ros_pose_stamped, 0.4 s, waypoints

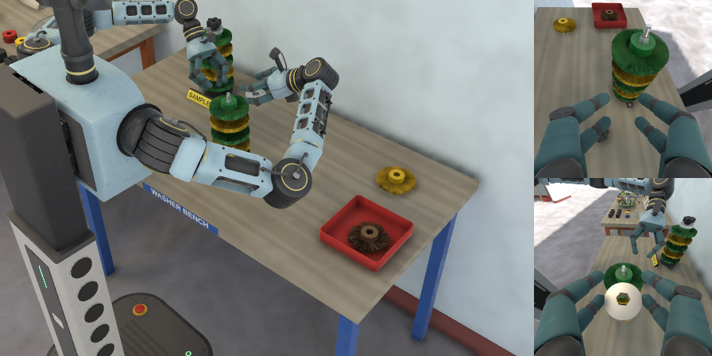R 482 -86 300, -15 87 -47, 98 17 0, 48, tips 19 -33 131, 19 32 131, -19 33 131, -19 -33 131. L 518 116 210, -16 -67 -73, -99 14 9, 36, tips 19 27 131, 19 -25 130, -19 -25 130, -19 25 130. Base. Camera -528 -1114 1244, 54 53 -66, 69 -72 0
right_pose: {position: {x: 0.4825, y: -0.0863, z: 0.3004}, orientation: {x: -0.553, y: -0.657, z: -0.328, w: 0.394}}
right_gripper: {position: 0.0485}
right_thumb: {thumb_x: 0.0186, thumb_y: -0.0326, thumb_z: 0.1314}
right_index: {index_x: 0.0186, index_y: 0.0321, index_z: 0.1311}
right_middle: {middle_x: -0.0186, middle_y: 0.0330, middle_z: 0.1311}
right_ring: {ring_x: -0.0186, ring_y: -0.0330, ring_z: 0.1309}
left_pose: {position: {x: 0.5180, y: 0.1158, z: 0.2102}, orientation: {x: 0.622, y: -0.691, z: 0.209, w: 0.304}}
left_gripper: {position: 0.0358}
left_thumb: {thumb_x: 0.0188, thumb_y: 0.0273, thumb_z: 0.1306}
left_index: {index_x: 0.0186, index_y: -0.0247, index_z: 0.1302}
left_middle: {middle_x: -0.0186, middle_y: -0.0246, middle_z: 0.1302}
left_ring: {ring_x: -0.0186, ring_y: 0.0247, ring_z: 0.1302}
base: {forward: 0.0000, left: 0.0000, turn_left: 0.000}

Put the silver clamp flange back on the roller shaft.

right_pose: {position: {x: 0.4824, y: -0.0842, z: 0.3035}, orientation: {x: -0.552, y: -0.656, z: -0.330, w: 0.395}}
right_thumb: {thumb_x: 0.0186, thumb_y: -0.0328, thumb_z: 0.1315}
right_index: {index_x: 0.0186, index_y: 0.0323, index_z: 0.1311}
right_middle: {middle_x: -0.0186, middle_y: 0.0296, middle_z: 0.1309}
right_ring: {ring_x: -0.0186, ring_y: -0.0293, ring_z: 0.1314}
left_pose: {position: {x: 0.5505, y: 0.1312, z: 0.1201}, orientation: {x: 0.720, y: -0.679, z: 0.070, w: 0.125}}
left_gripper: {position: 0.0424}
left_thumb: {thumb_x: 0.0188, thumb_y: 0.0298, thumb_z: 0.1315}
left_index: {index_x: 0.0186, index_y: -0.0299, index_z: 0.1312}
left_middle: {middle_x: -0.0186, middle_y: -0.0304, middle_z: 0.1312}
left_ring: {ring_x: -0.0186, ring_y: 0.0298, ring_z: 0.1312}
base: {forward: -0.0001, left: -0.0002, turn_left: 0.000}
